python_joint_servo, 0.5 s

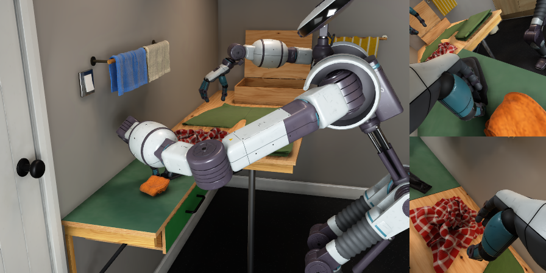R joints 101 84 -65 109 90 -59 0, 675 -465 981, -1 0 -100, 91 42 -1, 60, tips 21 17 153, 30 98 154, 6 98 154. L joints 94 40 -67 83 110 -82 -79, 728 130 803, -3 -8 -100, 42 90 -8, 32, tips 21 -31 153, 30 -83 154, 6 -84 154. Torso joints 377. Base. Camera 105 1658 1491, 27 -91 -31, -96 -28 -2
right.servo_j([1.763, 1.463, -1.131, 1.903, 1.568, -1.027, -0.008])
right.gripper.move(0.060)
right.move_thumb(0.021, 0.017, 0.153)
right.move_index(0.030, 0.098, 0.154)
right.move_middle(0.006, 0.098, 0.154)
left.servo_j([1.646, 0.693, -1.173, 1.444, 1.916, -1.432, -1.375])
left.gripper.move(0.032)
left.move_thumb(0.021, -0.031, 0.153)
left.move_index(0.030, -0.083, 0.154)
left.move_middle(0.006, -0.084, 0.154)
torso.move(0.377)
base.move(0.000, 0.000, 0.000)

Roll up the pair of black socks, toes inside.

right.servo_j([1.763, 1.462, -1.131, 1.902, 1.568, -1.027, -0.008])
right.move_index(0.029, 0.098, 0.154)
left.servo_j([1.642, 0.691, -1.173, 1.440, 1.920, -1.430, -1.380])
left.gripper.move(0.018)
left.move_thumb(0.021, -0.038, 0.153)
left.move_index(0.030, -0.075, 0.154)
left.move_middle(0.006, -0.075, 0.154)
